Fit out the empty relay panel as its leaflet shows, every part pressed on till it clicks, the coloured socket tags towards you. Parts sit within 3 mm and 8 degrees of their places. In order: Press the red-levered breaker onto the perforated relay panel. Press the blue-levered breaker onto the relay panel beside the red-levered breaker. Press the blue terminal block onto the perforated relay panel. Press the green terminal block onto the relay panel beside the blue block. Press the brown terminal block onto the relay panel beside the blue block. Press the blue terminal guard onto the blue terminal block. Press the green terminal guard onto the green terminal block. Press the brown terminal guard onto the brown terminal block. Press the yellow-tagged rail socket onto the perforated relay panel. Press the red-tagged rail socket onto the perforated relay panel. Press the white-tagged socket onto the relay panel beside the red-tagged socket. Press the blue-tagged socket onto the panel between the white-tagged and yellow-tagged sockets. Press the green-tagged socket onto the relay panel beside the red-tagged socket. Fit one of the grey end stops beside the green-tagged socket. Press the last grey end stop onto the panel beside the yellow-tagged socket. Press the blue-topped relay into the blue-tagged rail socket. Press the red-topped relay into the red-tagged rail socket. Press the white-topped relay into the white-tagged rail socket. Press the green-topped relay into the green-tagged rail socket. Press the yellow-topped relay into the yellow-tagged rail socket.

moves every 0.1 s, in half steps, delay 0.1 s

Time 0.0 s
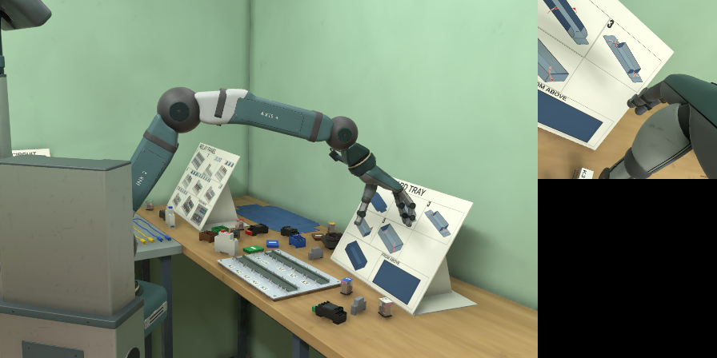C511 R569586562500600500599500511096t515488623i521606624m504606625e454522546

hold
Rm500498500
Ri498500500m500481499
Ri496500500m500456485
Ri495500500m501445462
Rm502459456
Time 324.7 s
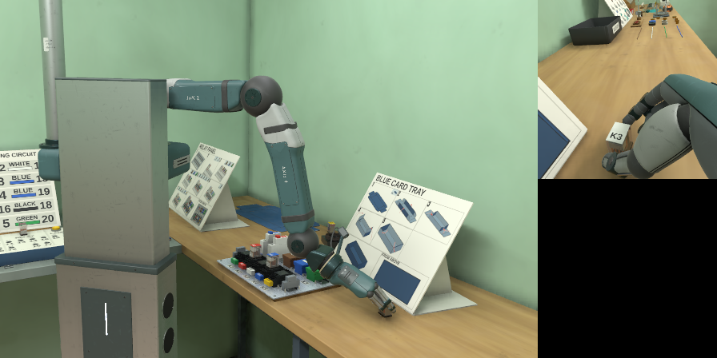C511 R570633550567569526536500407024t515520624i515574625m506544574e497515574

Rt500504500i500495500
Rt500504500i500497500
Rt500502500
Rm500500499
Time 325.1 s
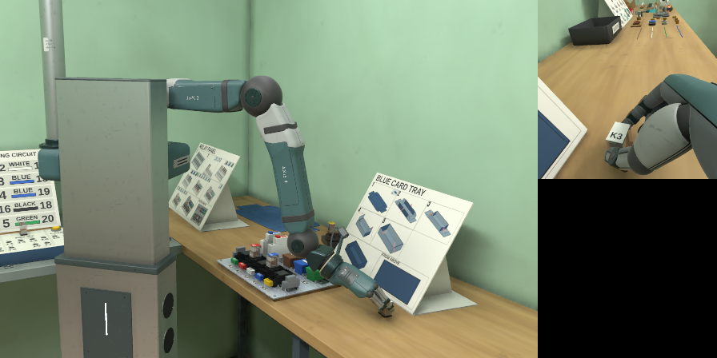C511 R570633550567569526536500407014t515526625i515567626m506544574e497515574

R500502500t500503499i500496499m500500498
R500504500500500502500m500500498
R502504500496494510500m500500498
R504502500491488520500
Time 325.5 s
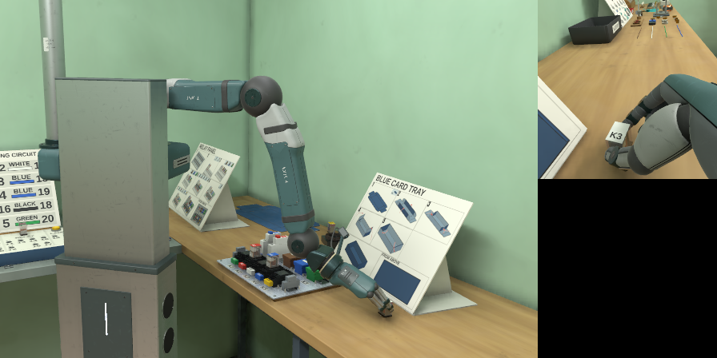C511 R570633550566570526537500407014t515526624i515566625m506544572e497516574

R506500500485480530500
R506498500481470539500
R508496502477464541500
R508498502475460537500
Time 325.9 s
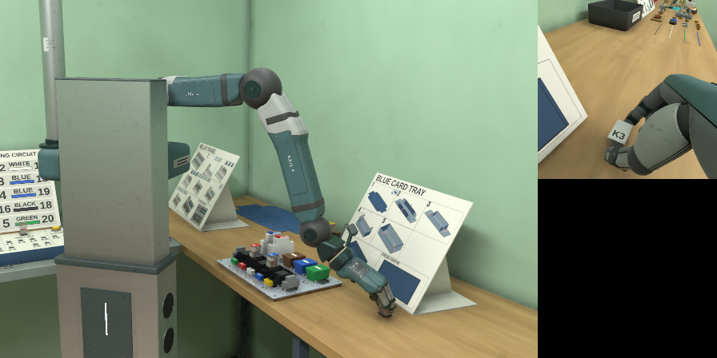C511 R571634550543587526553500415014t516526624i515565625m506544571e496511575

R508500502473458533500
R508500502473454529500
R506500504471452525500
R504502506471452521500
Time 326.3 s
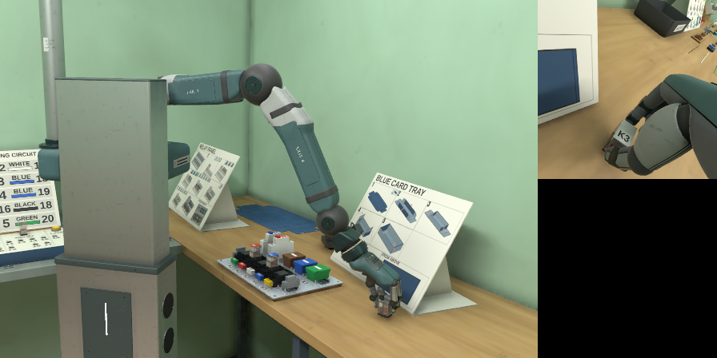C511 R571634550513598516578500437014t516526624i515565625m506544571e497509576

R504502506470454519500
R504502506472456515500
R502502506476464511500
R500504504482474506500
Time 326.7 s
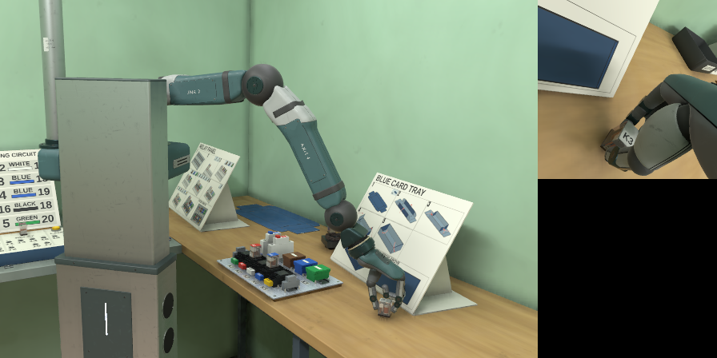C511 R571634550499600496594500467014t515526624i515565625m506544571e497509577

R500504500496494500500
R500502500506510498500
R500502500508510498500
hold
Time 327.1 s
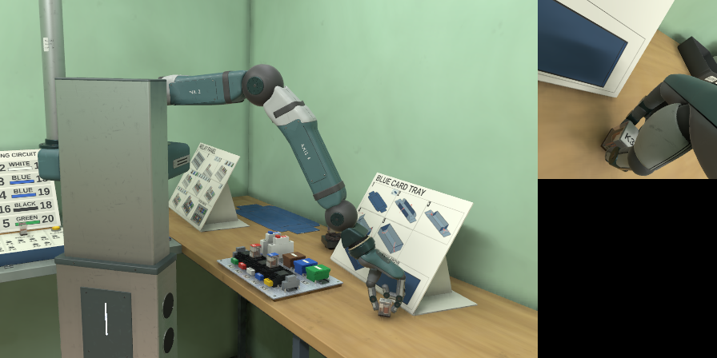C511 R571634551498600494595500470014t515526624i515565625m506544571e498509578

hold
Rt500505499i501495499
R498498500t501512497i502489497m500500499
R482486506t502519495i503482495m500500497
R464474515t502523494i503479493
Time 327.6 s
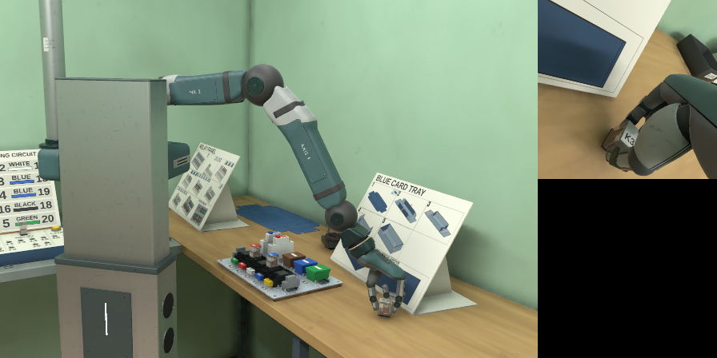C511 R571634551498600495595500469013t514526624i515565625m506544571e498509578

R437460534m500500497
R411454550500498500500t502522493m500500497
R404448567500494500500m500500497
R406444577500492502500m500500497
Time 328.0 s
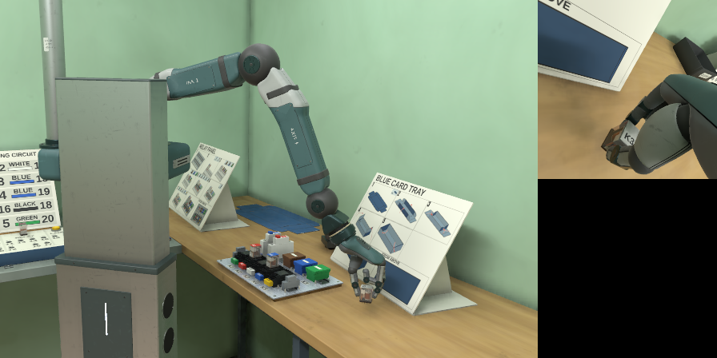C511 R558627557499600495595499470012t514528624i515564625m506544567e494495580

R404446579500492502500
R398452575502492502500t503521493i504479492m500501498
R394456569502494502500
R392460563502494502500
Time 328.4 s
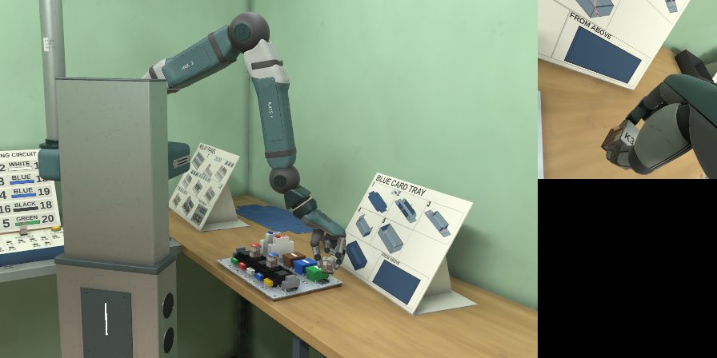C511 R537615573499600494597499475012t514528624i515565625m506544564e488477587

R405468553500494500500
R425474540
R459486523502498502500
hold
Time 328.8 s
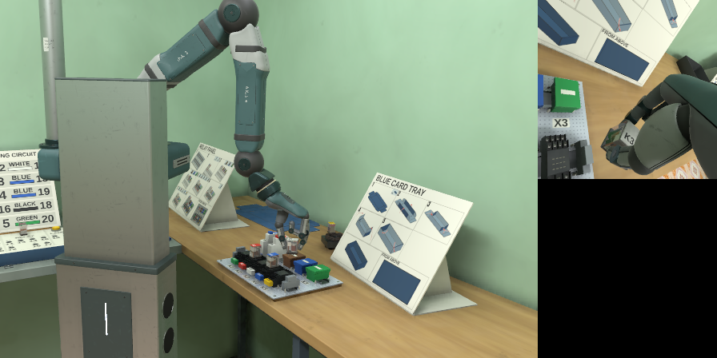C511 R516608584500600494598499479012t515527624i516564625m506545563e482467591

hold
hold
hold
B498500506
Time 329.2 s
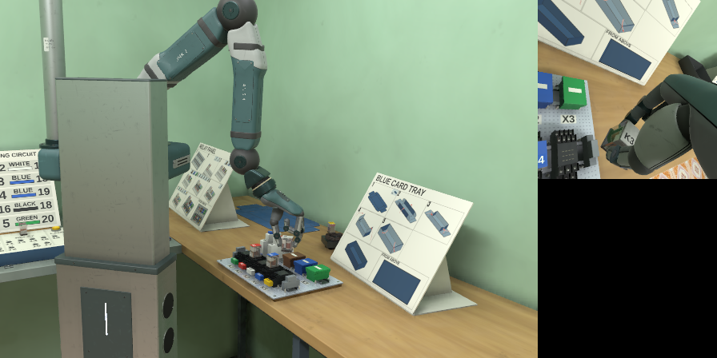C511 R515607585499600495598500479012t515527624i516564625m506545563e481466592

B494500516
B489500526
B484500534
B480499541
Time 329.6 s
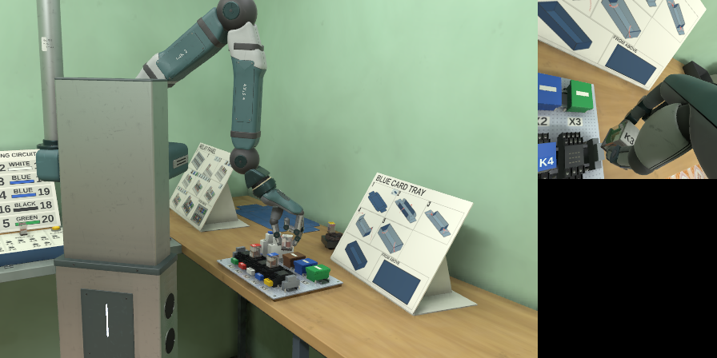C511 R515607589499600495599500485012t515527624i516564625m506545563e481466593

R500500500t504522493m500500499 B477499549
B475499555
R500500502 B473499561
B471499566
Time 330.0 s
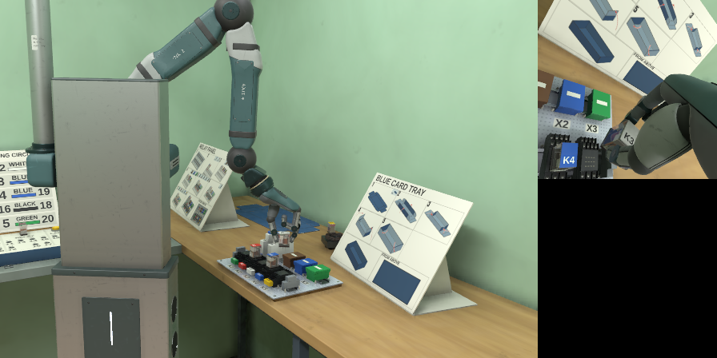C511 R513607596500600495600500502012t515527624i516564625m506545563e479466595

B470499568
B469499571
B469499571
B471499570
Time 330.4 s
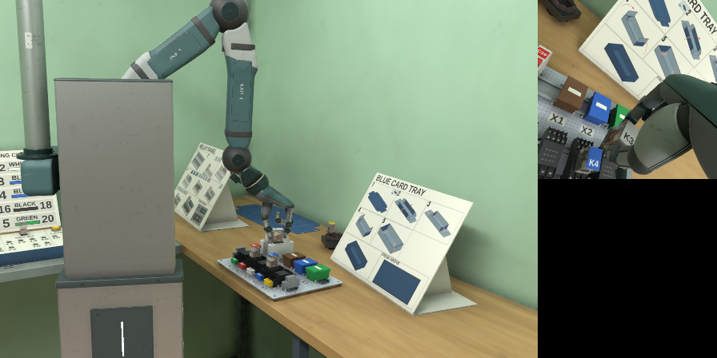C511 R509607604501600495597500524012t516527624i516564625m506545562e476466595

B473499567
B475499562
B477500555
B481500546
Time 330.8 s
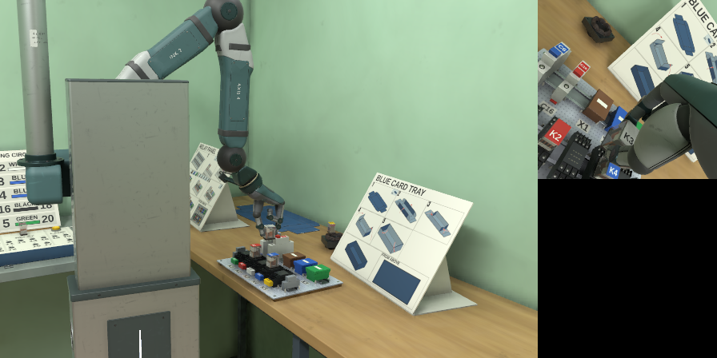C511 R503607611502600495590500544012t516527624i516564625m506545562e473466596

B485500539
B489500530
R500498500 B493500519
B497500509
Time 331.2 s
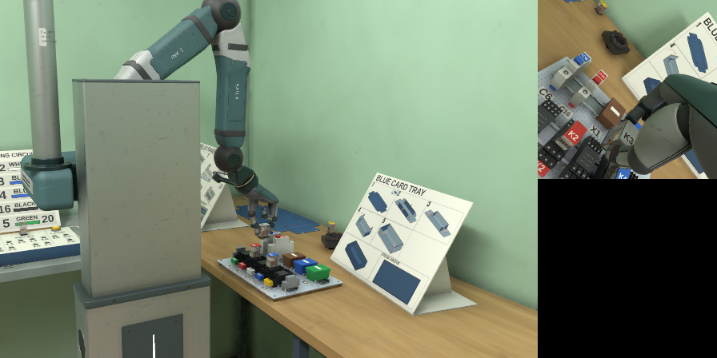C511 R499607614503600496584500554012t516527624i516564625m506545562e471466595

R500500500 B496500503
B493500502
B494500501
hold
